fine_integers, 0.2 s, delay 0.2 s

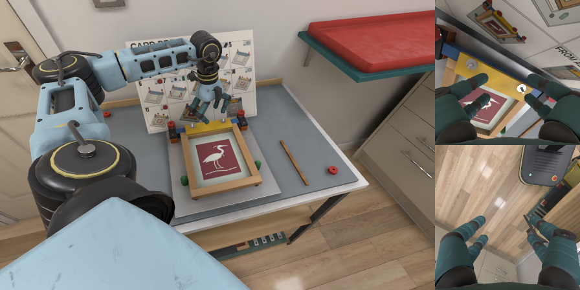R 336 -324 153, 0 0 -100, -13 99 1, 70, tips 19 -43 131, 19 43 131, -19 43 131, -19 -43 131. L 435 433 95, 3 -4 -100, 100 0 3, 57, tips 19 37 120, 19 -36 120, -19 -36 120, -19 36 120. Base. Head 46 50. Camera 105 56 534, 44 47 -77, 72 -69 0
33551,-32405,15273,2008,-31314,-75,7015,1860,-4304,13126,1857,4330,13103,-1857,4331,13103,-1857,-4330,13103,43527,43336,9455,21893,21894,-105,5694,1858,3692,12008,1857,-3621,12015,-1857,-3626,11971,-1857,3606,11989,0,0,0,8107,8715

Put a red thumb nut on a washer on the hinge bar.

33576,-32400,15270,2006,-31309,-90,6992,1860,-4323,13126,1857,4288,13071,-1857,4288,13071,-1857,-4285,13071,40983,46928,10108,21914,21920,-143,5949,1857,3741,12009,1857,-3755,12019,-1857,-3763,12027,-1857,3779,12045,2,-1,-1,8101,8715
